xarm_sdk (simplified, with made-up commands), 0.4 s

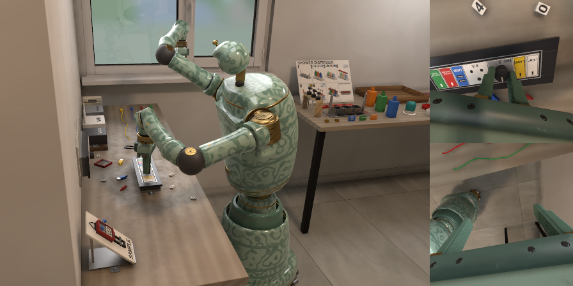R 254 -570 295, 0 0 -100, 0 -100 0, 110. L 522 58 53, 1 0 -100, 38 92 0, 23. Base. Camera 714 1463 789, -29 -87 -40, -95 29 5
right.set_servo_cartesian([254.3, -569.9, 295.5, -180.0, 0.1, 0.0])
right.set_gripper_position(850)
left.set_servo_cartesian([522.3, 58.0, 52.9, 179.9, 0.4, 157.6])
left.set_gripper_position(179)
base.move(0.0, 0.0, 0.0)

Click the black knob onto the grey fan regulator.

right.set_servo_cartesian([254.2, -569.8, 295.6, -180.0, 0.0, 0.0])
left.set_servo_cartesian([522.8, 57.9, 44.3, 179.9, 0.3, 157.7])
left.set_gripper_position(103)
